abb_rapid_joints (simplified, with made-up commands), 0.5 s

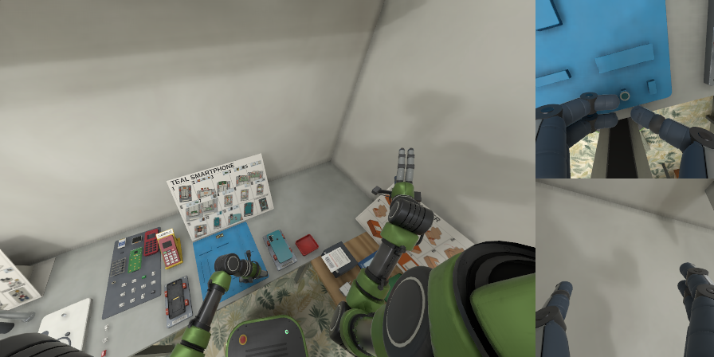R joints 41 0 138 1 -75 -19, 500 -539 1274, 87 -46 20, -3 34 94, 126, tips 0 -75 146, 12 74 147, -12 74 147. L joints -23 -13 97 44 -72 101, 344 21 781, -1 -8 -100, -4 -100 8, 12, tips 0 15 129, 12 -14 130, -12 -14 130. Torso joints 701. Base. Camera 111 -12 1707, 67 -9 -73, -13 -99 0
T_ROB_R: MoveAbsJ [40.5,-0.2,138.3,0.6,-75.0,-18.9], v10, fine, tool0;
T_ROB_R: g_MoveTo 126.1;
T_ROB_R: Set_thumb [0.0,-74.9,145.6];
T_ROB_R: Set_index [11.5,73.7,146.7];
T_ROB_R: Set_middle [-11.5,73.7,146.7];
T_ROB_L: MoveAbsJ [-22.7,-13.0,97.5,43.9,-71.9,100.8], v10, fine, tool0;
T_ROB_L: g_MoveTo 12.4;
T_ROB_L: Set_thumb [0.0,15.2,129.1];
T_ROB_L: Set_index [11.5,-14.2,130.4];
T_ROB_L: Set_middle [-11.5,-14.3,130.3];
Set_torso [701.1];
Set_base [0.0,0.0,0.0];

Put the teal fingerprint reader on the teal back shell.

T_ROB_R: Set_thumb [0.0,-74.8,145.6];
T_ROB_R: Set_index [11.5,73.6,146.8];
T_ROB_R: Set_middle [-11.5,73.6,146.7];
T_ROB_L: MoveAbsJ [-22.7,-12.3,93.4,44.8,-69.4,98.2], v40, fine, tool0;
T_ROB_L: g_MoveTo 12.6;
T_ROB_L: Set_thumb [0.0,15.4,129.2];
T_ROB_L: Set_index [11.5,-14.1,130.4];
Set_base [0.3,-0.1,0.0];
